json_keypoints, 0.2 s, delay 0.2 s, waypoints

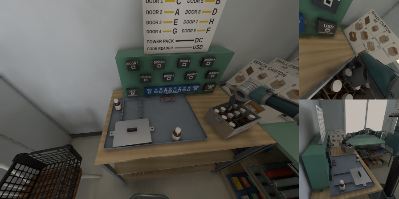R 590 -494 107, -1 0 -100, 70 -71 -1, 11, tips 14 29 124, 15 65 125, 7 45 63, -10 43 56, -22 42 51. Base. Camera 136 -2 579, 73 3 -69, 4 -100 0
{"arm": {"points": [591.7, -493.6, 226.7, 579.4, -482.7, 106.8, 601.1, -504.8, 106.6], "thumb": [14.2, 28.9, 124.3], "index": [14.9, 65.1, 125.3], "middle": [6.7, 44.8, 63.0], "ring": [-10.3, 42.7, 55.8], "little": [-22.0, 42.2, 50.6]}, "base": [0.0, 0.0, 0.000]}

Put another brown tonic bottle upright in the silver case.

{"arm": {"points": [591.2, -493.4, 225.5, 576.7, -480.1, 105.6, 603.9, -507.2, 105.5], "thumb": [14.2, 23.6, 124.4], "index": [15.1, 70.4, 125.6], "middle": [6.7, 44.8, 62.9], "ring": [-10.6, 42.2, 55.6], "little": [-21.6, 42.2, 50.5]}, "base": [-0.5, -0.4, 0.000]}
